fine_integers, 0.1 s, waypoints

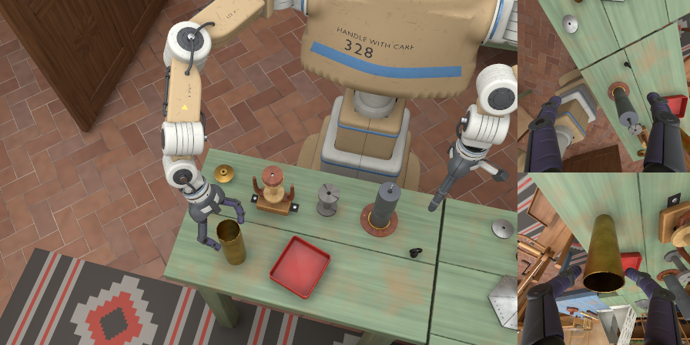R 554 -270 165, 17 39 -90, -91 41 1, 67, tips 0 -42 146, 0 41 146. L 346 198 251, 0 0 -100, 92 -40 0, 126, tips 0 75 146, 0 -74 147. Base. Camera 936 -16 1292, -43 -18 -88, -27 96 -6
55434,-26998,16490,-14903,23190,3440,6684,0,-4247,14631,0,4097,14646,34572,19806,25145,-26281,-17210,10,12610,0,7456,14602,0,-7401,14657,0,0,0

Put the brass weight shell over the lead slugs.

55500,-27081,13824,-14891,23107,3385,5877,0,-3847,14631,0,3597,14646,34560,19867,25137,-26373,-17081,31,12610,0,7456,14602,0,-7401,14657,69,-5,-4
